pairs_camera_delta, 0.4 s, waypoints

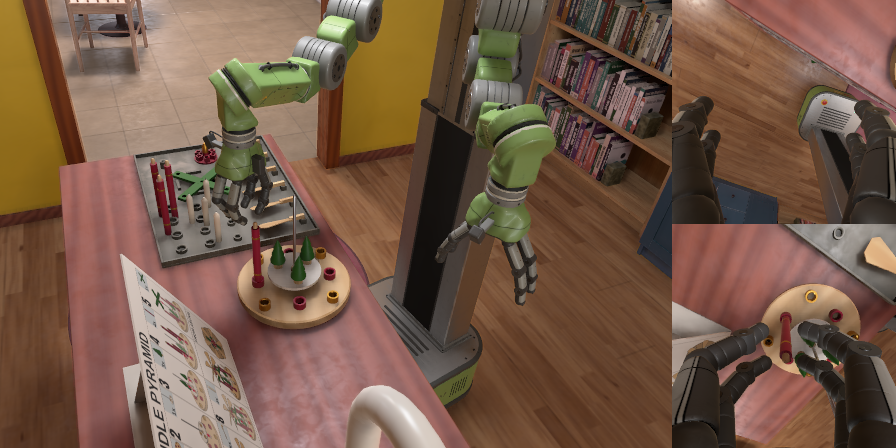R -178 -27 1129, -4 80 60, 58 -46 67, 26, tips 18 -21 146, 18 21 147, -18 21 146, -18 -21 146. L 247 77 973, -5 79 61, -76 -42 49, 126, tips 18 74 147, 18 -74 147, -18 -74 147, -18 74 147. Base. Camera 879, 4 -79 -61

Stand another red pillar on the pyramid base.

R: position x=-64 y=-43 z=+39 rotation rx=-0.6 ry=+15.4 rz=+11.2 grip=+1 thumb thumb_x=+0 thumb_y=+1 thumb_z=+1 index index_x=+0 index_y=-1 index_z=+0 middle middle_x=+0 middle_y=+0 middle_z=+0 ring ring_x=+0 ring_y=+0 ring_z=+0 | L: position x=+0 y=-1 z=+0 rotation rx=-0.1 ry=+0.0 rz=+0.0 | base forward=+0 left=+0 turn_left=+0.0
